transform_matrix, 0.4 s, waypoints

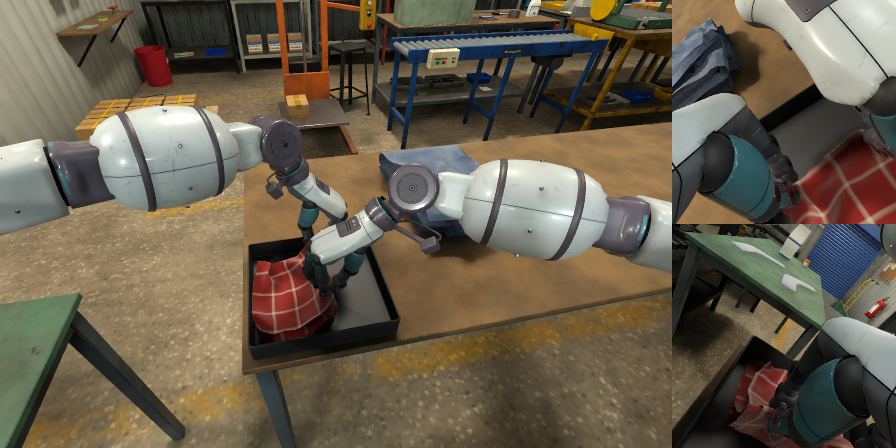R 608 -77 91, 0 21 -98, -1 98 21, 0, tips 23 44 154, 30 62 155, 10 60 154. L 730 -77 91, -1 22 -98, 0 98 22, 0, tips 24 -47 154, 30 -67 156, 4 -58 153. Base. Head -12 41. Camera 219 -17 597, 74 -15 -66, -20 -98 0
right matrix: -1.000 -0.008 0.002 0.608 -0.007 0.978 0.209 -0.077 -0.003 0.209 -0.978 0.091; gripper: 0.000; thumb: 0.023 0.044 0.154; index: 0.030 0.062 0.155; middle: 0.010 0.060 0.154
left matrix: -1.000 0.002 -0.005 0.730 0.001 0.976 0.218 -0.077 0.006 0.218 -0.976 0.091; gripper: 0.000; thumb: 0.024 -0.047 0.154; index: 0.030 -0.067 0.156; middle: 0.004 -0.058 0.153
base: 0.000 0.000 0.000
head: -0.202 0.721

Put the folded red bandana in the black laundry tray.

right matrix: -1.000 -0.006 -0.002 0.607 -0.007 0.977 0.215 -0.104 0.000 0.215 -0.977 0.065; thumb: 0.026 0.085 0.136; index: 0.028 0.036 0.142; middle: 0.007 0.050 0.148
left matrix: -1.000 0.002 -0.002 0.731 0.001 0.975 0.223 -0.104 0.003 0.223 -0.975 0.065; thumb: 0.027 -0.086 0.136; index: 0.029 -0.037 0.142; middle: 0.007 -0.050 0.148
